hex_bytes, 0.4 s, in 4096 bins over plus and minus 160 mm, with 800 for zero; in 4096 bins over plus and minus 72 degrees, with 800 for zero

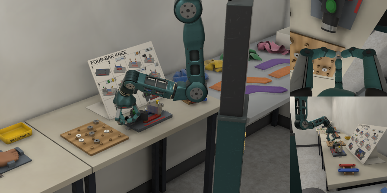R -96 983 1826, 0 100 -1, 52 0 -86, 17, tips 0 -17 136, 14 8 136, -15 8 136. Base. Camera 1052, 0 42 91, 100 1 0

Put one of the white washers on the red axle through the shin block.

C0E68E644801808A3AFB9800800800800800800800800800800800800
